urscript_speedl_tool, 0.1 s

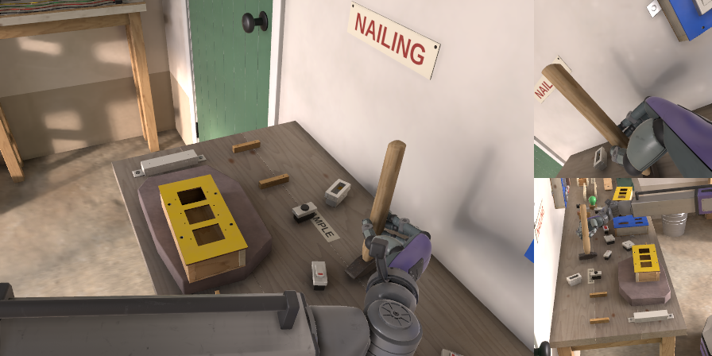R 200 477 502, -29 23 93, 95 -1 30, 23, tips 15 27 122, 22 64 123, 4 65 122, -13 60 119, -28 60 108. Base. Camera 601, 2 62 79, 100 -3 0

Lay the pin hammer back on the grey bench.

speedl(in_tool([-0.027, 0.042, -0.109, -0.22, -0.55, -0.05]), a=5)
rq_move(234)
set_thumb([0.000, 0.000, 0.000])
set_index([0.000, 0.000, 0.000])
set_middle([0.000, 0.000, 0.000])
set_ring([0.000, 0.000, 0.000])
set_little([0.000, 0.000, 0.000])
set_base([0.000, 0.000, 0.00])
